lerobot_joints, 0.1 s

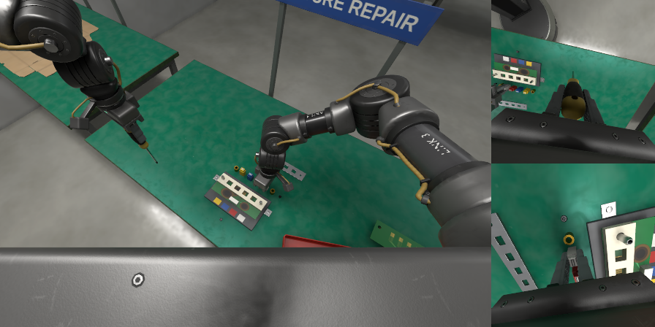R joints 74 7 -119 89 -59 -16 118, 436 -76 809, 0 0 -100, -81 58 0, 15. L joints 112 42 -120 117 -70 9 125, 471 301 1074, -1 0 -100, 60 80 0, 32. Torso joints 849. Base. Head 0 60. Camera 117 1 1528, 50 0 -87, 0 -100 0
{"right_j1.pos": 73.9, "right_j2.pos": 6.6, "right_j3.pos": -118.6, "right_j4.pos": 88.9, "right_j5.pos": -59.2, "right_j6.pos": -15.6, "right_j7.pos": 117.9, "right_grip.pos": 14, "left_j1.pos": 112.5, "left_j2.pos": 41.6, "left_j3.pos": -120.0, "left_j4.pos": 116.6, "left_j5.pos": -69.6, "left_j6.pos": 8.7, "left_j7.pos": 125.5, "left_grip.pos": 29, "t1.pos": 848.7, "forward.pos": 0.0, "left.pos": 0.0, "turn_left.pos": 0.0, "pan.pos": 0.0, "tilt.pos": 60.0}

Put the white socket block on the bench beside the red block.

{"right_j1.pos": 73.9, "right_j2.pos": 6.6, "right_j3.pos": -118.7, "right_j4.pos": 88.9, "right_j5.pos": -59.2, "right_j6.pos": -15.6, "right_j7.pos": 117.8, "right_grip.pos": 27, "left_j1.pos": 112.5, "left_j2.pos": 41.6, "left_j3.pos": -120.0, "left_j4.pos": 116.6, "left_j5.pos": -69.6, "left_j6.pos": 8.8, "left_j7.pos": 125.5, "left_grip.pos": 0, "t1.pos": 848.7, "forward.pos": 0.1, "left.pos": 0.0, "turn_left.pos": 0.0, "pan.pos": 0.0, "tilt.pos": 60.0}
